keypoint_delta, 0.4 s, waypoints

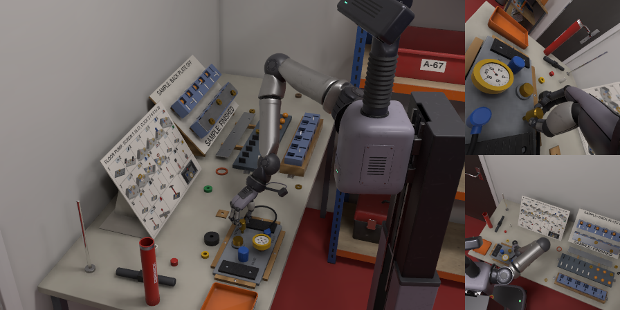R 34 1070 1320, -1 100 0, -85 -1 -52, 14, tips 13 26 104, 19 53 105, 5 51 105, -8 36 47. Base. Camera 1126, 0 53 85, 100 0 0

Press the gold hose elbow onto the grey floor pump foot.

R500516500488501494511501507t503528488i498483494m500488494r500500500 B500500499
